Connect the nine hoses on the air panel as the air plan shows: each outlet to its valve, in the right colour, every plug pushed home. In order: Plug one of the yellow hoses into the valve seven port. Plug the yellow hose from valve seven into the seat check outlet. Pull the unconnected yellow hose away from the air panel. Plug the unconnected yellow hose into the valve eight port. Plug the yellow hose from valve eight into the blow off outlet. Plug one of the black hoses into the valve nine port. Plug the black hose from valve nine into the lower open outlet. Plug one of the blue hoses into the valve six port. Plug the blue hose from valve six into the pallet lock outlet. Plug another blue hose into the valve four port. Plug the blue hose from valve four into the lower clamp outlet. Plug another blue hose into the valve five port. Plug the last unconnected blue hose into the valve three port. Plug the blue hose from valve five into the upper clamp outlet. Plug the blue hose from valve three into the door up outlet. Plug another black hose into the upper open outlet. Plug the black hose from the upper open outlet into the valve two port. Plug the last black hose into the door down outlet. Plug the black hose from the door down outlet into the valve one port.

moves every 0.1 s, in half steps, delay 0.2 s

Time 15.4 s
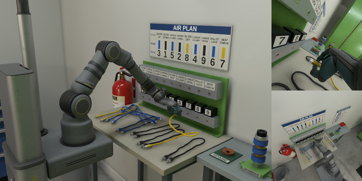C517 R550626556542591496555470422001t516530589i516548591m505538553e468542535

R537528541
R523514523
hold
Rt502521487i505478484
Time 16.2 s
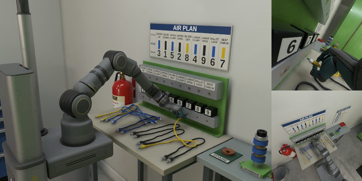C517 R558634567547588501556471422001t516529590i515548591m505538552e474553542

R502498499i502488493
hold
hold
hold
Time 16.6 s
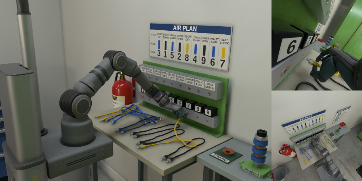C517 R558634567547588501556471422002t515528590i516548591m505538552e474553542

hold
R503496501501504497500
R507496506503508497500
R510494509502510495500
R510494509502510495500
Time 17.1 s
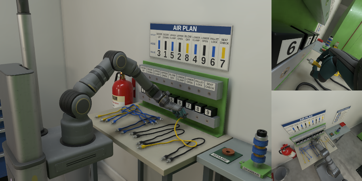C517 R558633567548588500555471422002t515528590i515548591m505538552e474553542

R509496507
R509498505
R509498505
R506498504502500499500
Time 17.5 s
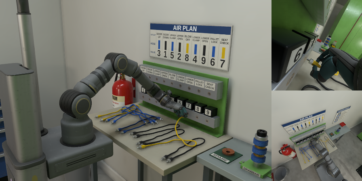C517 R560633568550587499550470419002t515528590i515548591m505538552e475556544

R505496502504498494500
R505494502508496488500
Rt503514493i503487493m500500501
Rt504516491i503485491
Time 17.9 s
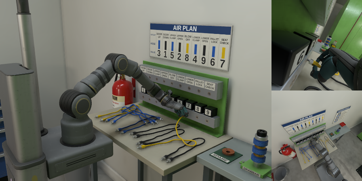C517 R561632569552586500550470418002t514528590i515548591m505538552e476557544

Rt505519489i504483489
Rt505521486i505481486
Rt505523484i505480484
R501498502501500497500t506525482i506478482
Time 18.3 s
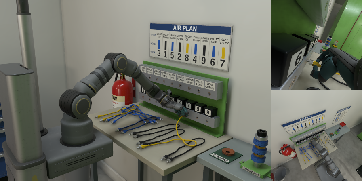C517 R562632569555584503550470418001t514528590i515547591m505538552e475556544

R501496502503500492500
R502496504507502486500t506524483
R503494507511504480500
R505494511514506477500
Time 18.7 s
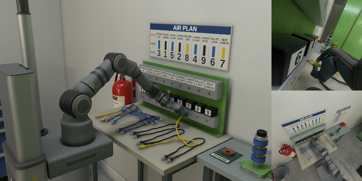C517 R562632569557582504549470418001t514529590i515547591m505538553e475556545

R508494514512508478500
R511494515511508480500
R511494515507506486500
hold
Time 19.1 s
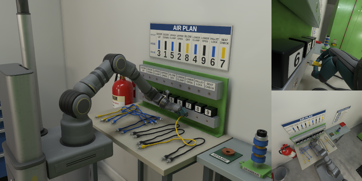C517 R562632570567574506541470414001t512529590i515548591m505538553e474557547

R506494510t508525483i506476481
hold
hold
Ri506475479
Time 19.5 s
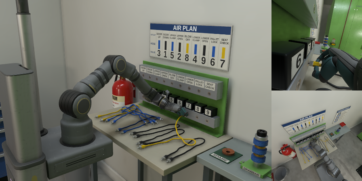C517 R563631571570571506538470412000t510530590i515548592m505538553e474559548

hold
R506498510501502497500
R507498512501506497500
R510500513503506497500
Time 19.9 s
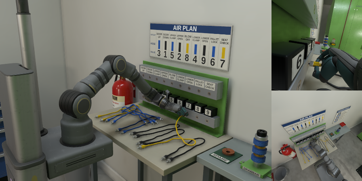C517 R563631571570571506538470412000t509531590i515548592m505538553e474559548

R511500515501506497500
R511498515501504497500
hold
hold
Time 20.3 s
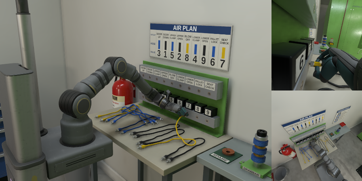C517 R563631571572569504533470410000t508532589i516548592m505538553e474561549

hold
R508500514
R507500517
R508500518
hold
